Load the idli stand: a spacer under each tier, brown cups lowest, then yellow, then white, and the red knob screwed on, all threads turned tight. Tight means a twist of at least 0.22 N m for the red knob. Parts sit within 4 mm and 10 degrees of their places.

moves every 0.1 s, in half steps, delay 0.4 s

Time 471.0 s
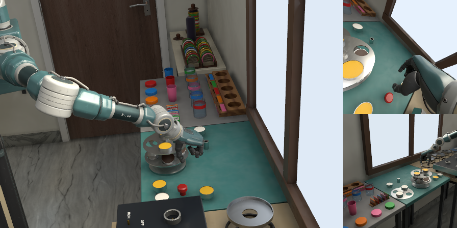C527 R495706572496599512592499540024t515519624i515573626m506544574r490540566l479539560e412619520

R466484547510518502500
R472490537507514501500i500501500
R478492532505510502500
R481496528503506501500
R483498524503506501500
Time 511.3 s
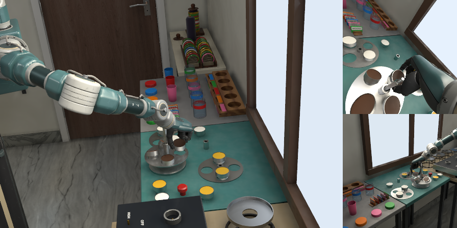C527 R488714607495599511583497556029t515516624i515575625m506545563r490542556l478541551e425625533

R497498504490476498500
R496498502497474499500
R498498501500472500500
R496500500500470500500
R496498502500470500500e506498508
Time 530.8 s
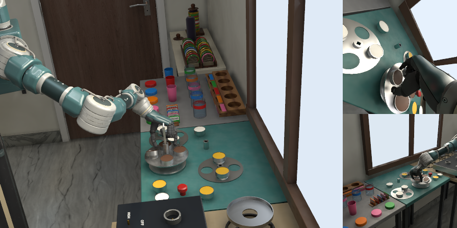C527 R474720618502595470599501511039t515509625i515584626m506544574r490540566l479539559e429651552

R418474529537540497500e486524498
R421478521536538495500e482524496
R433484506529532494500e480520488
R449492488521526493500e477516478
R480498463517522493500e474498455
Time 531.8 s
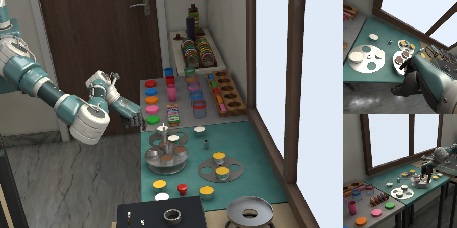C527 R447706625505599511593499463039t515509625i515584626m506544574r490540566l479539559e423657547

R542510451
R528510467
R514508484
R505502493
hold
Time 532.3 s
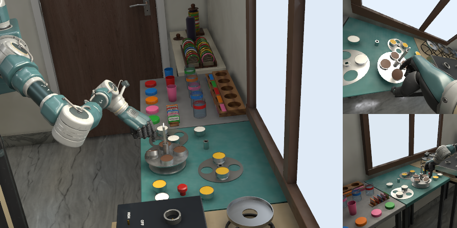C527 R458708608507599515591500458039t515509625i515584626m506544574r490540566l479539559e415648531

hold
R498500501
hold
hold
hold
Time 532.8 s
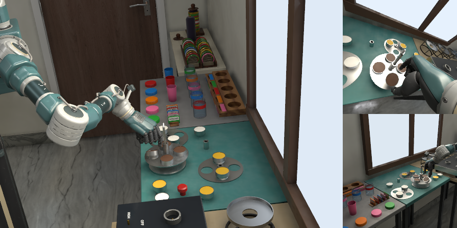C527 R462709603507599515591500458039t515509625i515584626m506544574r490540566l479539559e413646528

R495502503494500489500
R493506504487500471500
R492510506484500465500
R495510507491500478500e505518513
R497510504
R499512503
R498512501
R499510503
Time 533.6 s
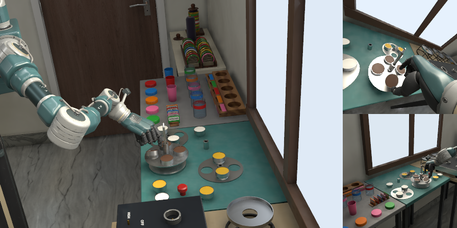C527 R462711603522597508590484458039t515509625i515584626m506544574r490540566l479539559e413650530

R499510503
R497510504
R496512502
R498510501
R499512503
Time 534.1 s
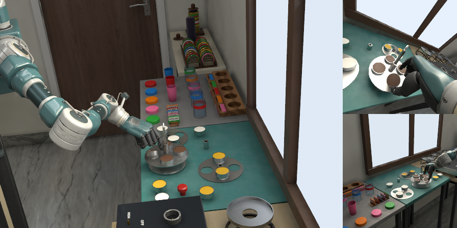C527 R462713603525597507589480459039t515509625i515584626m506544574r490540566l479539559e414651532

R499510503
R497510504
R498510501
R498510501
R498510501
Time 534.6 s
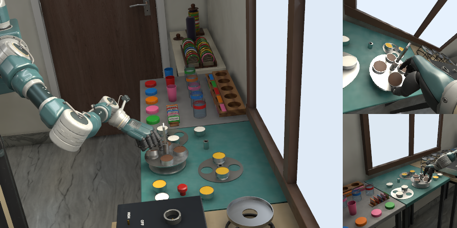C527 R462716604525597507589480459039t515509625i515584626m506544574r490540566l479539559e414653532

R497508504t500504500i500497500
hold
Rt500504500i500497500
R498498501t500504500i500496500
Ri500495500
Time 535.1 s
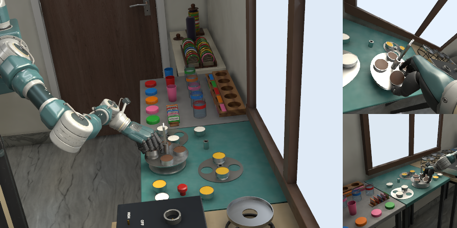C527 R463719604525597507589480459039t515509625i515584626m506544574r490540566l479539559e414654533

Rt500499500i500494500
Ri500494500
Rt500501499i500497499
Rt501507500i501494499m500500499r500500499l500500499
Rt501511499i501490498m500500497r500500497l501500497
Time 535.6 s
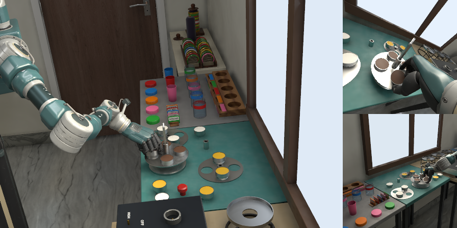C527 R462720604524597507589481459032t515514625i515578626m506544574r490540566l479539559e414654533

Rt501512499i501489498
Rt500512499i501487498m500500497r500500497
Rm500500497r500500497l501500497
Rt500512498m500500497
Rm500500497r500500497
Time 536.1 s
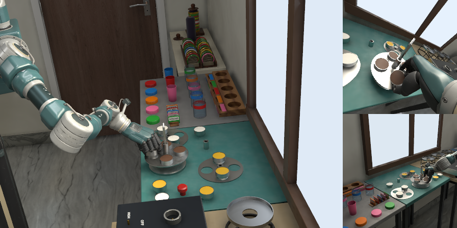C527 R463720604525597507589481459029t515515625i515574625m506544573r490540565l479539558e414654533

Rm500500497r500501497l500500498
hold
Rm500500497r500501498l500501498
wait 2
R497492499504500500500m500501498r500501499l500501499
R497484499509500500500
R496480497514500502500
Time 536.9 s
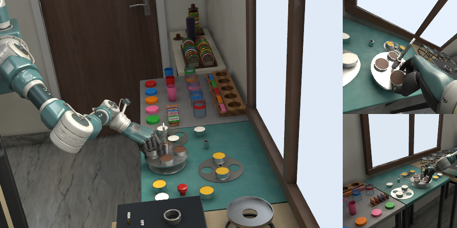C527 R463720604525597507589481459029t515515624i515573625m507544565r490540558l479540552e414654533

R496482497517500502500r499501499l500501499
R497484495520500503500
R497486495522500502500
R497490495523500501500
R495492496524500503500
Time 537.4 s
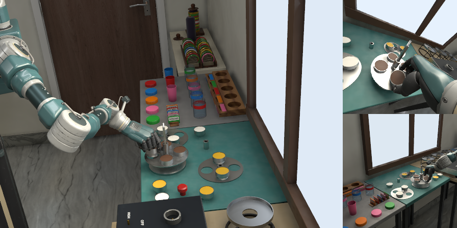C527 R462717604524596514589484457029t515515624i515573625m507545563r490541557l478541551e412652531

R495494496524500503500
R495498496522502504500
R495500496522508502500
R496500497519516501500
R495500498515524499500e500502500
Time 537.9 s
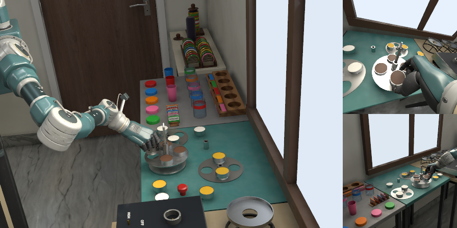C527 R462715603522592532589495455029t515515624i515573625m507545562r490542556l478542551e408647524

R494500501513530500500
R494500501506534499500
R495500503502534499500
R494498505500536500500
R496498505500536500500
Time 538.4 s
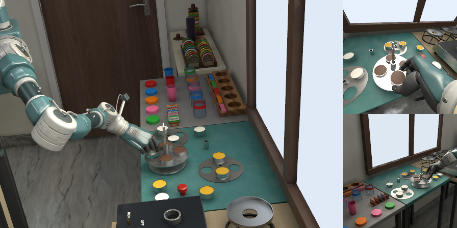C527 R461715603526586544583504445029t515515624i515573625m507545562r490542556l478542551e406644522

R496498505500534500500
R496500505500532500500
R495500503500528500500
R495500503499522498500
R496498502499514498500
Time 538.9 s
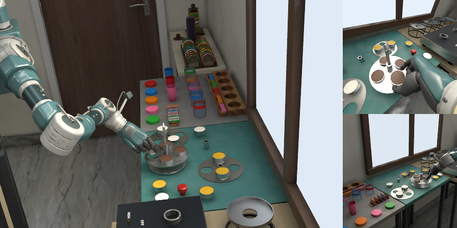C527 R461715603538585537563505422029t515515624i515573625m507545562r490542556l478542551e408652527

hold
hold
R498498501
hold
hold
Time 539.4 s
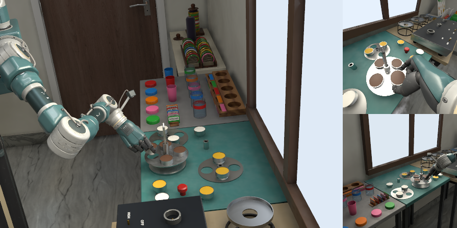C527 R461715603545585529547505412029t515515624i515573625m507545562r490542556l478542551e410659534

hold
R498500501
R501504502
R503508501
R503510501
R500508500e502494499
R498508501
R498508501
R496512502
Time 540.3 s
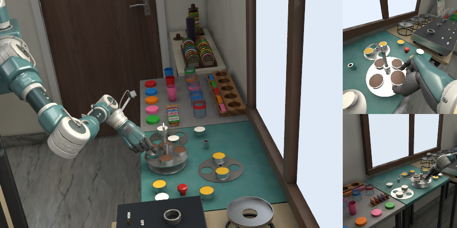C527 R462716603545585528547505412029t515515624i515573625m507545562r490542556l478542551e410660534

R498510501
R498510501
R498508501
R496510502
Rt501506500i501494499
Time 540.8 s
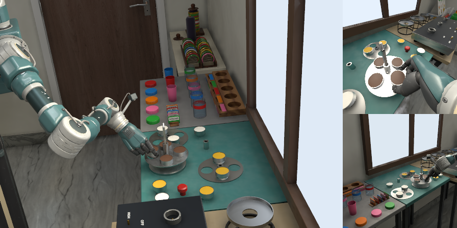C527 R462718603545585529547505412029t515515624i515573625m507545562r490542556l478542551e411660535

Rt499500500i500499500
Rt500499500i500501500
R498500501t500499500i500502500
Rt500498500i500502500
Rt500497500i500503500
